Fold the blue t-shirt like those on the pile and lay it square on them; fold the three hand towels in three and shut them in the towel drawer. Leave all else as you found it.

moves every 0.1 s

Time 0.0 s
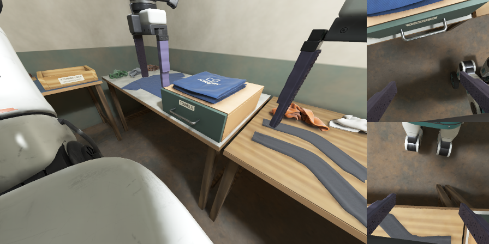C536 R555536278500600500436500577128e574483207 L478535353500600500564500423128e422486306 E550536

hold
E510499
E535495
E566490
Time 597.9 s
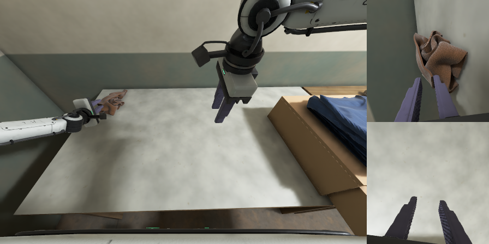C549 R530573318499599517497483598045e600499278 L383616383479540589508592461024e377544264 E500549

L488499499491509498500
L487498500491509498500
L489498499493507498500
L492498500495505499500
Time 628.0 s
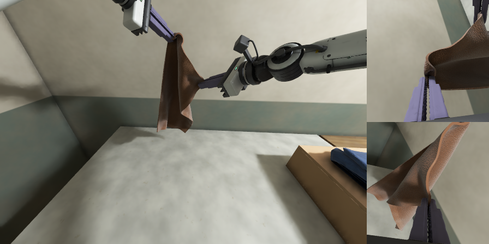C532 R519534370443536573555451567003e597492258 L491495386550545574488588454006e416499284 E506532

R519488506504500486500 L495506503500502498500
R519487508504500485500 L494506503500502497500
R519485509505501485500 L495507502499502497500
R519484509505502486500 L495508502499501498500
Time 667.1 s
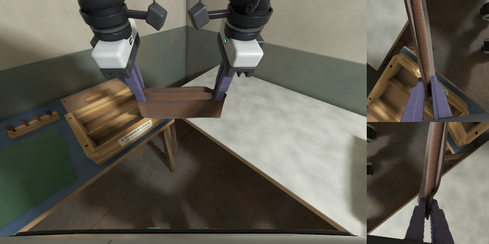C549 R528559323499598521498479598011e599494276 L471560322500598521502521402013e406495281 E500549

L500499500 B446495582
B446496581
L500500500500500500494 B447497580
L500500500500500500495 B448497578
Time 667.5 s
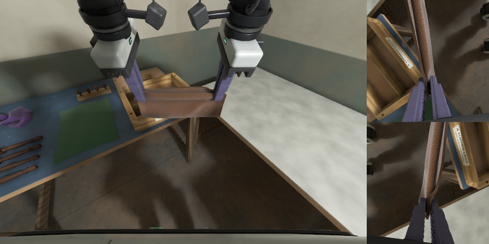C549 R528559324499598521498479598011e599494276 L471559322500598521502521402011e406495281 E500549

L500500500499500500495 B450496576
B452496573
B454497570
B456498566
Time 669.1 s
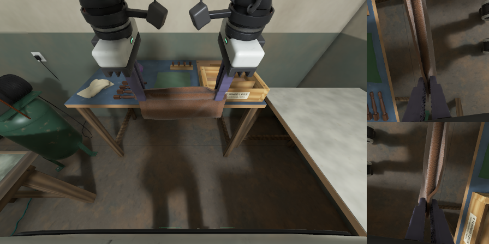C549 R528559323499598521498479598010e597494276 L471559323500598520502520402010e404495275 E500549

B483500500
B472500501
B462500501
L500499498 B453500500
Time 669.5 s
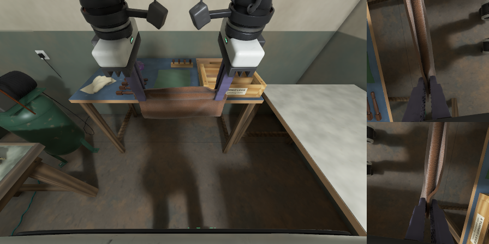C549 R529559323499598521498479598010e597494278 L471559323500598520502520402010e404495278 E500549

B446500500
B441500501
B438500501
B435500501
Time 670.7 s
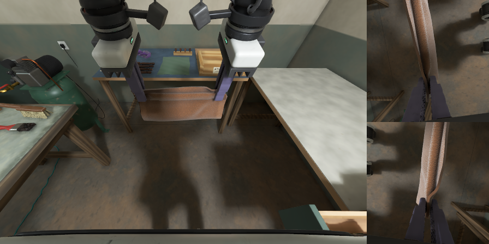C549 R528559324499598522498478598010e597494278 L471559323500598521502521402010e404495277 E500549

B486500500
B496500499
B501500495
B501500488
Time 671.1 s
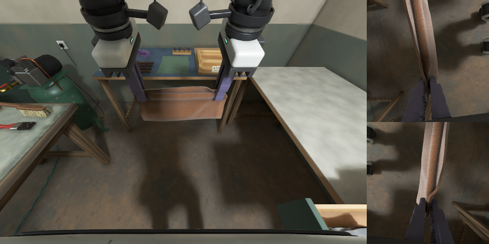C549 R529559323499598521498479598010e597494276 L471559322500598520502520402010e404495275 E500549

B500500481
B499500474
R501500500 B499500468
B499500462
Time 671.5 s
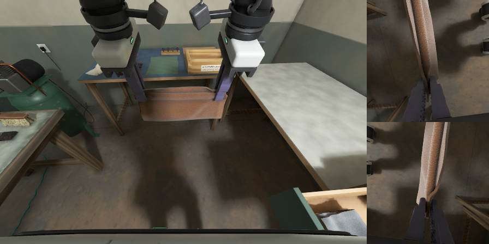C549 R529559323499598521498479598010e596494277 L471559322500598520502520402010e403495274 E500549

R501500500 B500500455
L501500500 B500500449
R501500500 B500500444
B500500440
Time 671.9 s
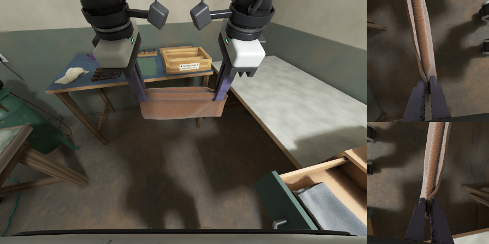C549 R529559323499598521498479598010e595494278 L472559323500598520502520402010e403495273 E500549

R501500499 B500500435
B500500431
R501500500500501500500 B500500427
B500500425
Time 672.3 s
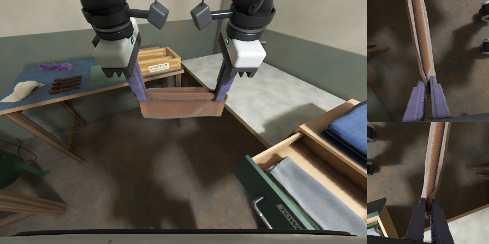C549 R529559323499598521498479598010e595494279 L472559323500598520502520402010e403495272 E500549

L500499500 B500500422
R500499500499501499500 B500500420
B500500419
L500500500 B500500418
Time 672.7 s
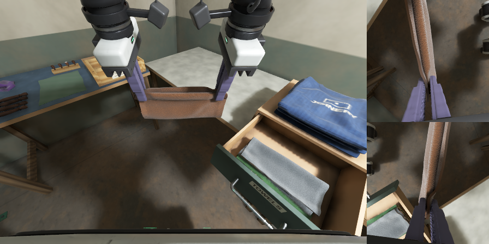C549 R529559323500598520499480598010e594494279 L472559323500598520502520402010e403495272 E500549

R501500499 B500500418
B500500418
R500500500 B500500419
B500500421
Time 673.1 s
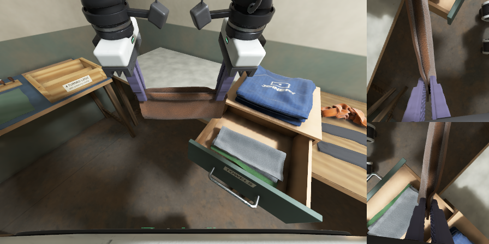C549 R529559323500598520499480598010e595494279 L472559323500598520502520402010e403495272 E500549

B500500424
B500500426
B500500429
B500500433
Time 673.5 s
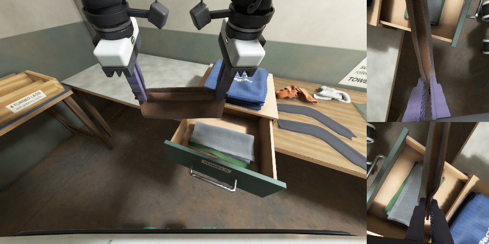C549 R529559323500598520499480598010e595494278 L472559323500598520502520402010e403495273 E500549

B500500438
B500500442
B500500447
B500500453
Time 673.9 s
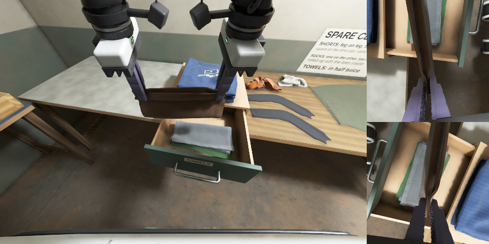C549 R529559323500598520499480598010e595494278 L472559323500598520502520402010e403495274 E500549

L499500500 B500500459
R499500500 B500500465
B500500471
B500500478
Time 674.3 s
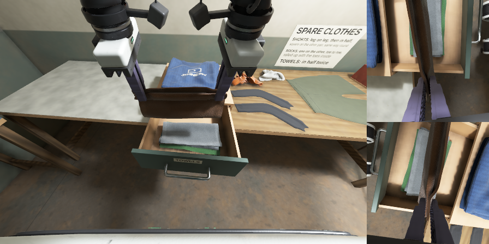C549 R529559323500598520499480598010e596494277 L471559323500598520502520402010e404495274 E500549

L499500499 B500500485
R499500500500500500500 B500500492
hold
hold
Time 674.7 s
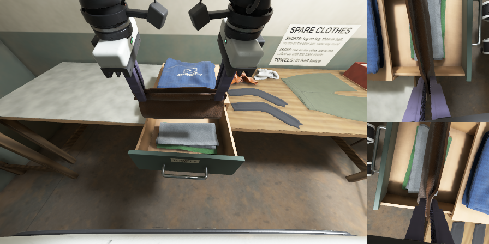C549 R529559323500598520498480598010e596494276 L471559322500598520502520402010e404495275 E500549

hold
hold
R502501504 L502501506
R504502509501501500500 L504502512501501500500
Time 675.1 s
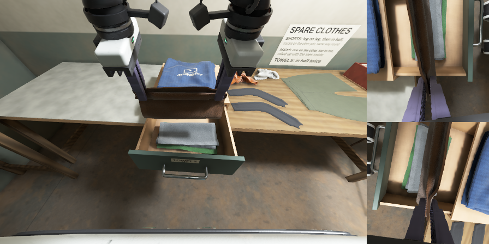C549 R529560325500598521498479598010e596494277 L472560324500598520502520402010e405495276 E500549

R507504515502502500500 L506504519502502500500
R508505519502503500500 L507505523502503500500
R508507519502503500500 L507507524503503500500
R507508519503502500500 L507508524503503500500
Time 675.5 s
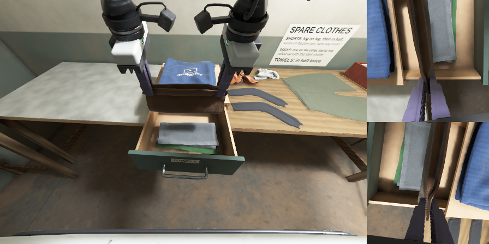C549 R532563332500597523501477597010e597496278 L475562334501597523499523403010e409497280 E500549

R506509518503502500500 L506509523503503500500e511504508
R506510518503503500500 L506511522503502500500e510503507
R505511517503503500500 L505511521503502500500
R504511517503502500500 L503512519503503500500
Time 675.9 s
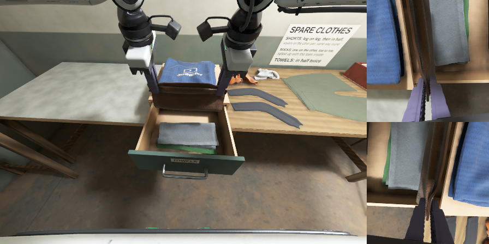C549 R535567340501596527505473596010e596499280 L477567344501596526496527404010e413500284 E500549

R503513516503502500500 L503513518503503500500
R502514516503502500500 L502513518504502500500
R502515517504501500500 L501515518505501500500
R501517517505500500500 L501517518505500500500
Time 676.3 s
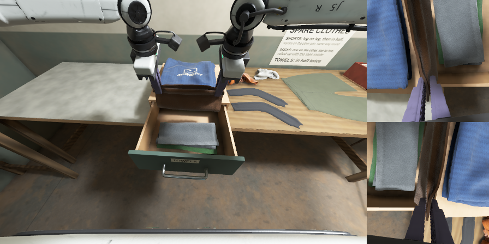C549 R536574348502595532506468595010e595502283 L478574352502595532494532405010e415504287 E500549

R501519516506500500500 L501519517505500500500
R501521515506501500500e498505504 L501521515506501500500
R501521511505501500500 L500521510506501500500
R500522505504500499500 L500521505505500499500e498505501
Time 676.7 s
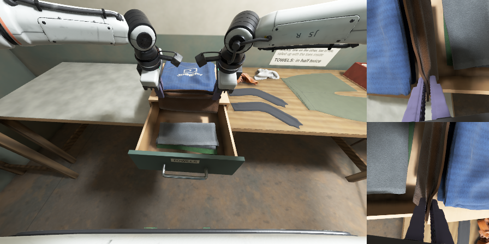C549 R536583353503592538507461592010e595505285 L479583357502592539493539408010e416508289 E500549

R500522499 L500522499
R500522493 L500522494
R500522489 L499521490500500500500
R499520487499500500500 L499520487499500500500
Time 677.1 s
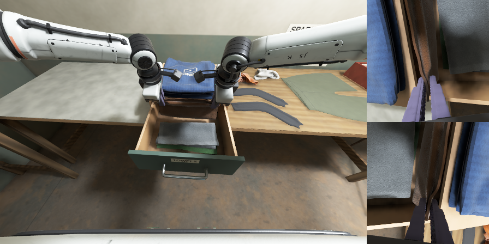C549 R536592351503592540507460591010e595509286 L479592355503592540494540408010e415511290 E500549

R499518485497500500500 L499519484497500501500
R499518482496500501500 L498518482496500501500
R499518481496500501500 L498517481496500500500
R499517480495500500500 L499517481495500500500e498502500
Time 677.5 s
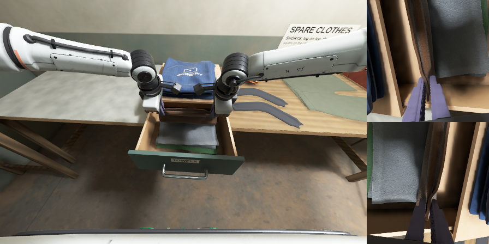C549 R535601342502594534507466594010e596512286 L478601346502594534494534406010e413514290 E500549

R499516480495500500500 L499517480495500500500
R499516481495500500500e501503501 L499516480495500501500
R499516481495500500500e501503501 L498516480494500501500
R499516479494500500500e499504502 L498516480494500501500
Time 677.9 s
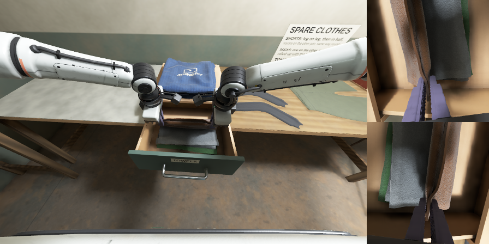C549 R535608334502596527507472596010e597514287 L477608338501596527494527404010e413515291 E500549

R499516479494500500500 L498516480494500500500
R499515480494500501500 L498515481494500500500
R499512484495500501500 L499513484495500500500
R500509489496500500500 L499509488496500501500
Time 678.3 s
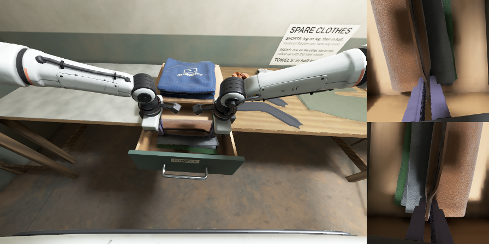C549 R534614326501598520507480598010e597516288 L477614330501598520494520402010e412518291 E500549

R500505494 L499504494
hold
L500501499
hold
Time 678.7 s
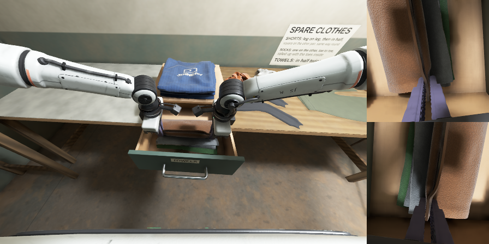C549 R534615325501598519507481598010e597517288 L477615329501598519493519402010e412519291 E500549

hold
R500500498499500500500 L500500498
R500501496498500500513 L499500496499500500513
R500501494498500500500 L499500494498500500500
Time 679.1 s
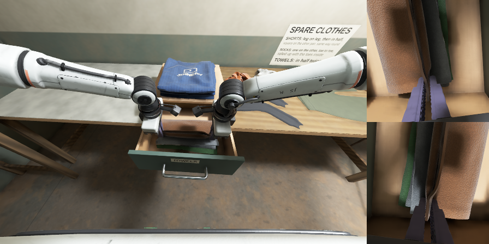C549 R534615324501598518507482598010e597517288 L477615328501598518493518402010e412519291 E500549

R500500492497500500529 L499500492497500500529
R500500491496500500500 L499500491496500500500
R499500491496500501537 L500500491495500500527
R499499491496500501500 L500500491495500500500
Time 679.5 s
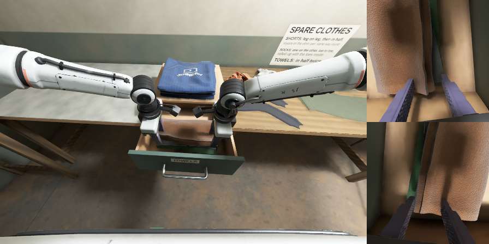C549 R534615320500599513507487599054e598517288 L476615324501599512493512401054e411519291 E500549

R499499491496500500505 L500500491496500501504
R499500491496500500500 L499499491497500501500
R499500491496500500500 L500499491497500500500
R500499491497500500500 L500499492497500500500e500497499
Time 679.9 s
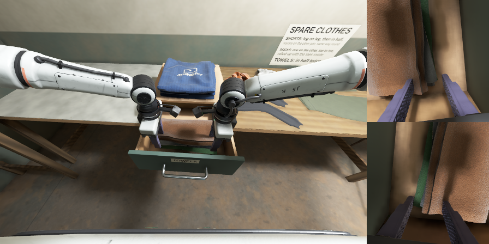C549 R533615316500600507507493600059e598518288 L476615320500600507493507400058e411519291 E500549

R500499491497500500500 L499499492497500500500
R499498492497500500500 L499498492497500500500
R499498492497500500500 L499498492497500500500
R499499494498500500500 L500499493497500500500
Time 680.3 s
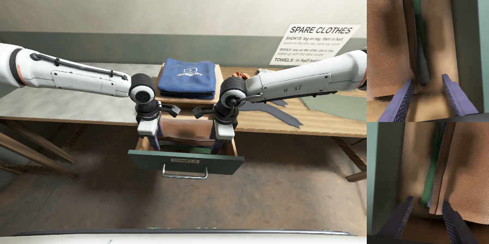C549 R533614312500600503507497600059e598517287 L476614316500600503493503400058e410518290 E500549

R500499496498500500500 L500499495
hold
R500500499
hold
hold
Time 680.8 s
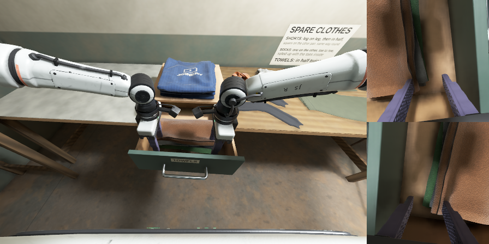C549 R533614312500600501507499600059e598517287 L476614315500600502493502400058e410518290 E500549

R500492499 L500492499
R500482499500500500497e503488495 L500483498
R500473498e504484493 L499473498
R500468496501500500491e505483491 L497467498
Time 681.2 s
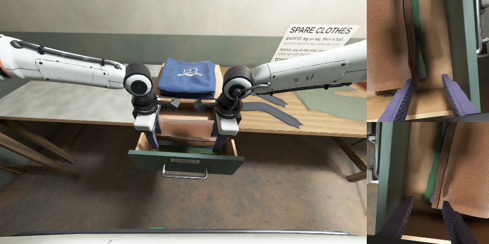C549 R533605311500600502507498600054e599514286 L475605315500600502493502400058e409515289 E500549

R499467495e505483490 L493464498501500500500
R499468493500500500494 L488464498502500500503
R498472492501500500500 L484466499502500500500
R498477491501500500495 L482469499501500500507e484486483
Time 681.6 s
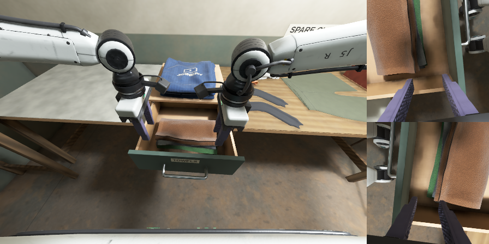C549 R532591308500600504507496600039e601507281 L470589314501600505493505400058e402508282 E500549

R496482489 L479472498501500500500
R495486486500500499494 L476475497502500501507
R493489483501500499500 L472477496
R492491481501500500497 L470479496501500500500
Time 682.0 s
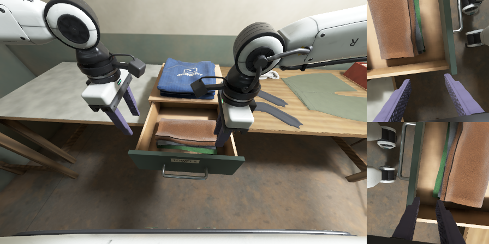C549 R530585301500600505507495600030e601502279 L458578313501600508493508401068e393505273 E500549

R493494483 L474484496501500500500
R495497488 L481490497
R497499494 L490496498
L497499499500500501503
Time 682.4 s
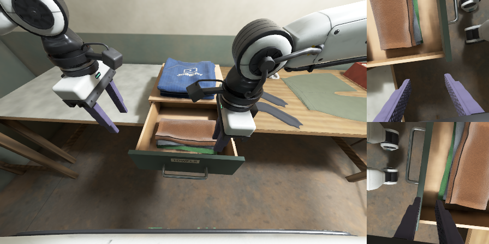C549 R528584296500600505507495600030e600500279 L451574312501600509493509401068e386506267 E500549

L500500500
L500500500500500500500
hold
hold
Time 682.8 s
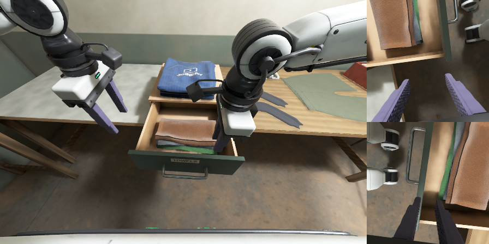C549 R528584296500600505507495600030e600501279 L451574312501600509493509401071e386506267 E500549

hold
hold
R496500493500500500497
R491501485500500500493
R486501478e486490502 L500500500
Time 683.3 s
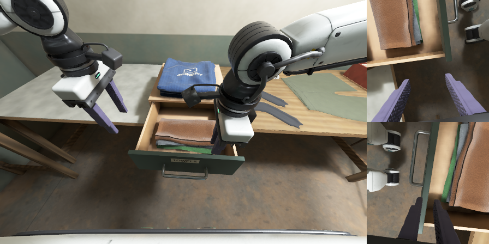C549 R525585292500600505507495600023e598500279 L451574312501600509493509401071e386506267 E500549

R483502473500500500496
R482504473
R482505476500500500495
R483505479
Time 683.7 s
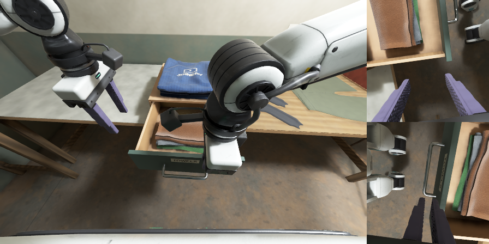C549 R517586281501600506507494600014e589495281 L451574312501600509493509401071e386506267 E500549

R483507482499500501496
R483510485
R483513487
R482519489500500500500
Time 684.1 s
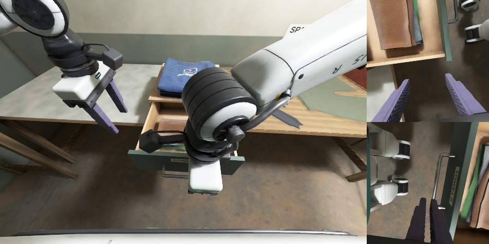C549 R511590275500600505507495600009e579495285 L451574312500600509493509401071e386506267 E500549

R482525491500500500491e468504509
R486528494e472506508
R491528497
R495528499
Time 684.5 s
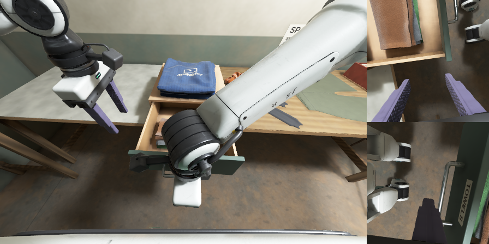C549 R504604272501600505507495600000e566498289 L451574312501600509493509401071e386506267 E500549

R497528501501500500500
R497529502
R498529503501500501500
R500524503
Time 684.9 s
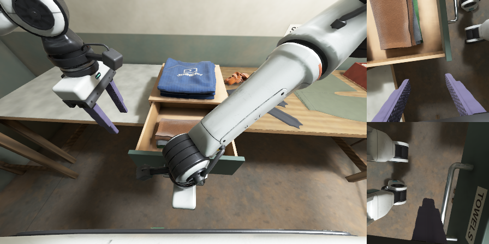C549 R503617273500600506507494600000e559505292 L451574312501600509493509401071e386506267 E500549

R500517503
R500508503501500500500
R500502501
hold
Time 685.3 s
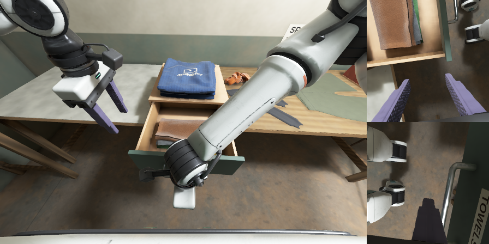C549 R503620274500600507507493600000e558508293 L451574312501600509493509401071e386506267 E500549

hold
R500500502
R500500504
R500500505
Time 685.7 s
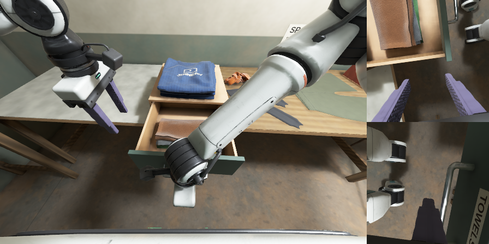C549 R503620275500600507507493600000e558508293 L451574312501600509493509401071e386506267 E500549

R500500506501500500500
R501500507
R501500508
R500500507
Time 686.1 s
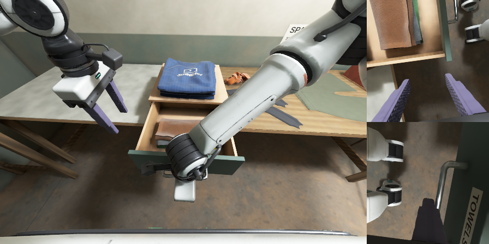C549 R503620278500600508507492599000e559508293 L451574312501600509493509401071e386506267 E500549

R500500504501500500500
R500500502
hold
hold
hold
